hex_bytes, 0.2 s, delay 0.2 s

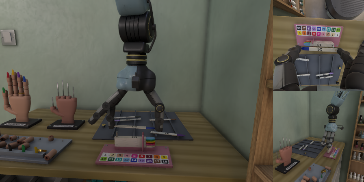R -2 187 479, -1 100 0, -100 -1 7, 122, tips 0 -71 179, 30 126 156, 0 74 179, -30 127 155. Base. Camera 284, 0 18 98, 100 0 0

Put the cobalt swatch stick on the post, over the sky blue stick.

8007FD8098008008004C7800800800800800800800800800800800800800800800
